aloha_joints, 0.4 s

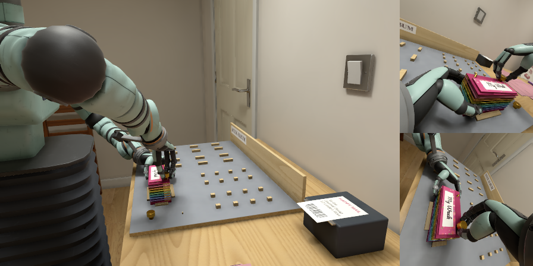R joints 61 75 -85 131 51 -43 55, 368 -176 93, -2 -1 -100, 69 72 -2, 13, tips 11 26 104, 20 52 105, 5 52 105. L joints 26 30 -65 101 -15 -14 134, 363 -73 45, -11 -93 -34, -99 11 1, 58, tips 13 -4 104, 18 -74 105, 3 -74 105. Torso joints 292. Base. Camera 270 -861 392, 27 92 -27, 95 -29 -4
[0.448, 0.532, -1.133, 1.758, -0.270, -0.248, 2.343, 0.72, 0.013, -0.004, 0.104, 0.018, -0.074, 0.105, 0.003, -0.074, 0.105, 1.059, 1.312, -1.480, 2.280, 0.898, -0.758, 0.968, 0.16, 0.011, 0.026, 0.104, 0.020, 0.052, 0.105, 0.005, 0.052, 0.105, 0.292, 0.000, 0.000, 0.000]

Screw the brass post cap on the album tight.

[0.448, 0.531, -1.133, 1.757, -0.270, -0.248, 2.343, 0.71, 0.013, -0.005, 0.104, 0.018, -0.074, 0.105, 0.003, -0.074, 0.105, 0.879, 1.181, -1.311, 2.386, 0.778, -1.391, 1.782, 0.00, 0.016, 0.041, 0.099, 0.019, 0.043, 0.102, 0.005, 0.044, 0.102, 0.292, 0.000, 0.000, 0.000]
